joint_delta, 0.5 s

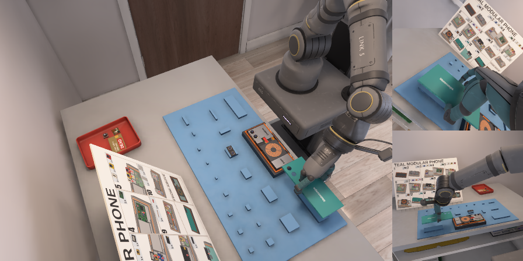R joints -77 13 -18 103 -35 44 83, 350 374 888, -1 12 -99, 100 1 -1, 36, tips 13 6 97, 13 72 97, 5 37 53. Torso joints 410. Base. Camera 684 509 1490, -23 -54 -81, -89 45 -4

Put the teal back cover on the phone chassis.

R568289461715485466404484t501511499i501488498m500500501 B500500500
